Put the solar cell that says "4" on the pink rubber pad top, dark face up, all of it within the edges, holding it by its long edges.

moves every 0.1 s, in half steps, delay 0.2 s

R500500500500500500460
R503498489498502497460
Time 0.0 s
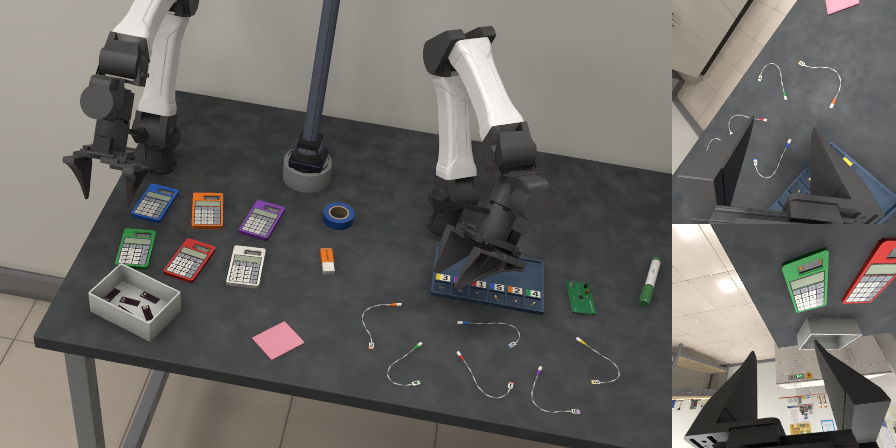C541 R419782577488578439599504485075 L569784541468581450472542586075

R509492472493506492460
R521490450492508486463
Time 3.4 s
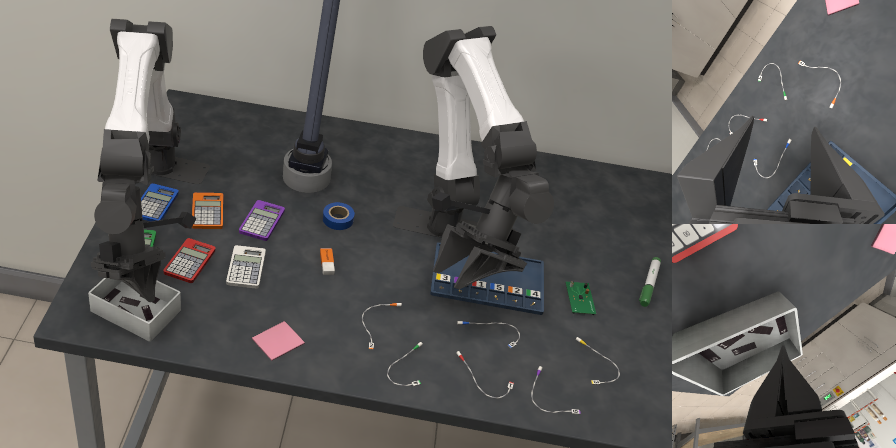C541 R446797532512584448582462458000 L569784541468581450472542586075

R499504494
R501512490498502501500
R505522485496502500500
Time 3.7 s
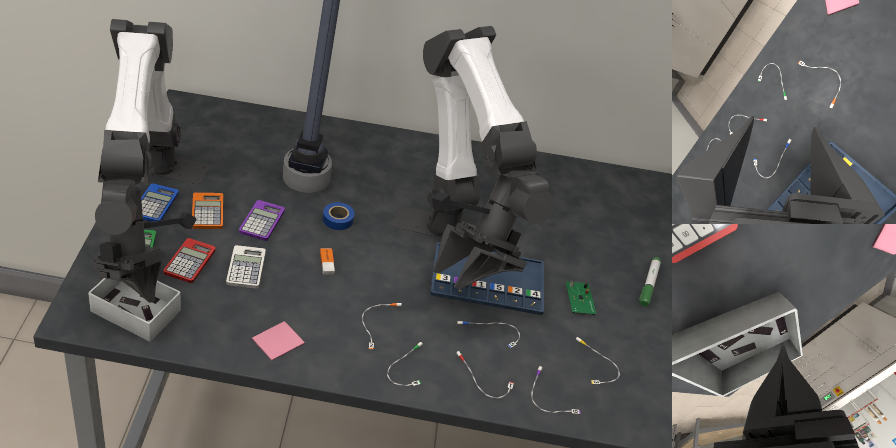C541 R446797531512584447582462458000 L569784541468581450472542586075

R511536484
R517546485497502499500
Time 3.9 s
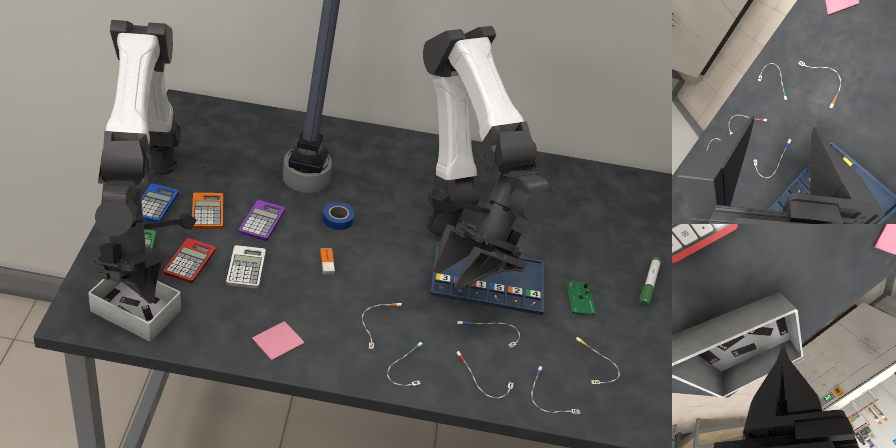C541 R446798531512584448583462458000 L569784541468581450472542586075

R518546487
R514540489499504498500
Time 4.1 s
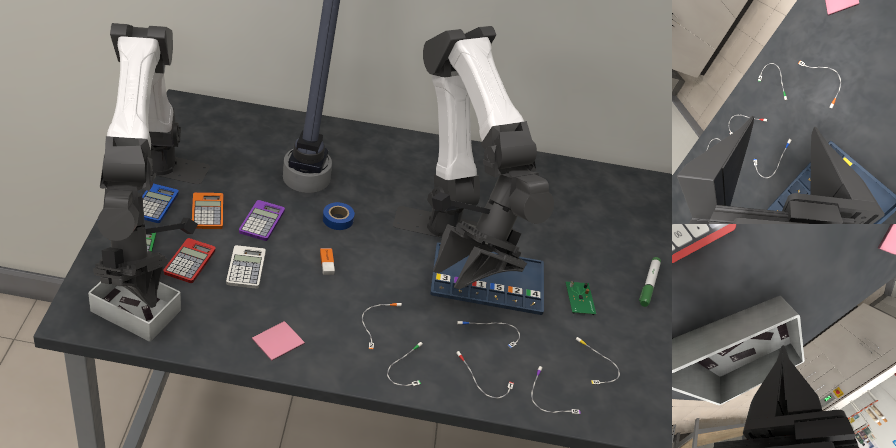C541 R447801531512584448583462458000 L569784541468581450472542586075

R508530490
R503520493
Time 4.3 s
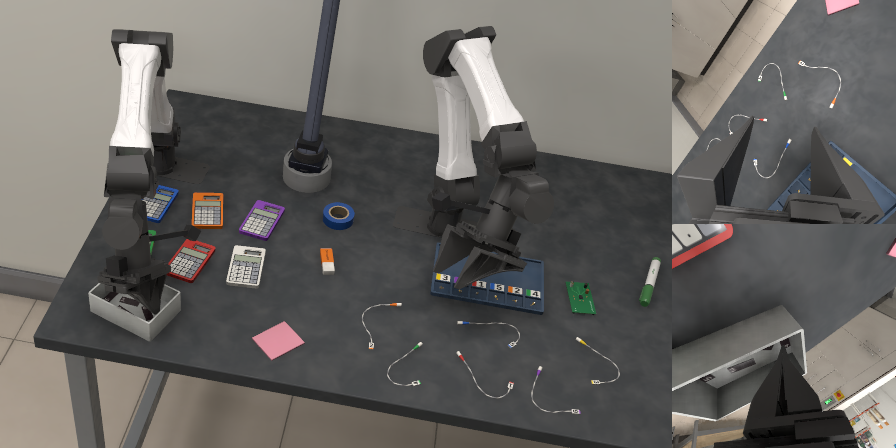C541 R448805531512585448583462458000 L569784541468581450472542586075

R500512496
R497504499
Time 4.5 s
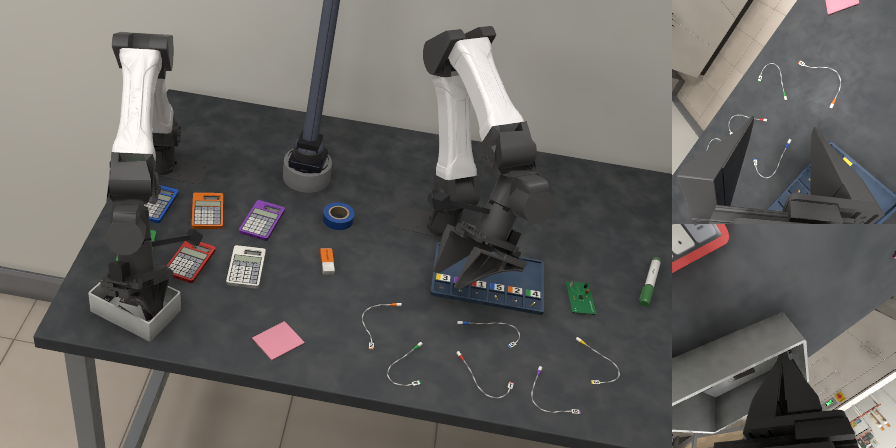C541 R449807531512585449582462458000 L569784541468581450472542586075

R497502507498502501500
R500502512
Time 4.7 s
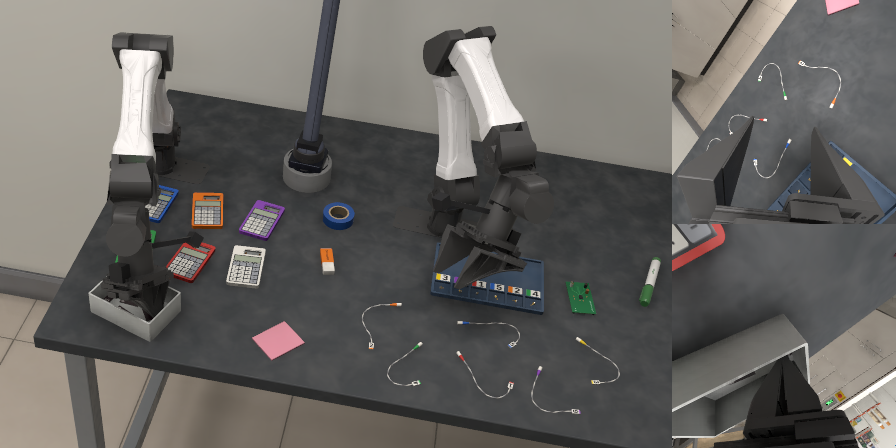C541 R449807530513584448582461458000 L569784541468581450472542586075

R502502520
R503504524
